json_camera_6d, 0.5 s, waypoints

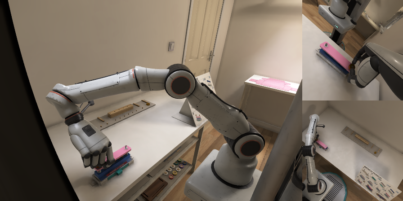R -206 252 696, -7 91 41, 86 26 -44, 9, tips 21 45 154, 25 86 157, 9 64 89, -14 61 79, -31 60 72. Base. Camera 1406, 7 -91 -41
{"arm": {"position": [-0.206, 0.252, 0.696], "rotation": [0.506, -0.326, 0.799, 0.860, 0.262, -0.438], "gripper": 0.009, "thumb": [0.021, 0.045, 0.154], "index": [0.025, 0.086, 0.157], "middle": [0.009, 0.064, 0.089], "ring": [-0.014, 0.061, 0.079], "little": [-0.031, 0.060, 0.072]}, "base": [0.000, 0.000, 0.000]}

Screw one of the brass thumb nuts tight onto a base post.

{"arm": {"position": [-0.207, 0.252, 0.698], "rotation": [0.510, -0.320, 0.799, 0.858, 0.264, -0.441], "gripper": 0.012, "thumb": [0.022, 0.042, 0.154], "index": [0.025, 0.088, 0.157], "middle": [0.009, 0.064, 0.089], "ring": [-0.014, 0.061, 0.079], "little": [-0.031, 0.060, 0.072]}, "base": [0.000, 0.000, 0.000]}
